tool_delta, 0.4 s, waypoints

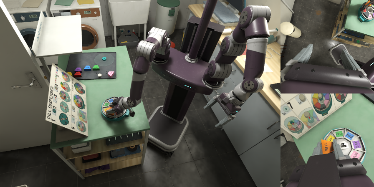R -154 917 589, -68 71 18, 27 1 96, 37. L 382 702 423, -42 90 -12, -31 -1 95, 94. Base. Camera 1009, 3 79 62, 100 -4 0

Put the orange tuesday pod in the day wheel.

R492498505499500499463 L500500500 B500500500
